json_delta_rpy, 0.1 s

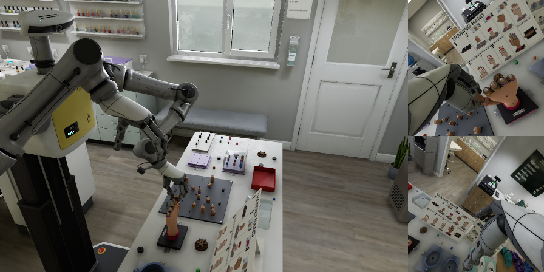R 515 -261 572, 0 0 -100, 100 0 0, 104, tips 9 -10 133, 25 112 135, 7 113 135, -11 113 131. L 492 30 162, 2 -1 -100, -100 -2 -2, 14, tips 16 -36 134, 25 -65 136, 7 -67 136, -11 -46 62. Base. Camera 811 -813 951, -20 85 -49, 97 24 1

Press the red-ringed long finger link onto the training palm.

{"right": {"position": {"x": -0.1, "y": 0.5, "z": 0.1}}, "left": {"grip": 0.00}}
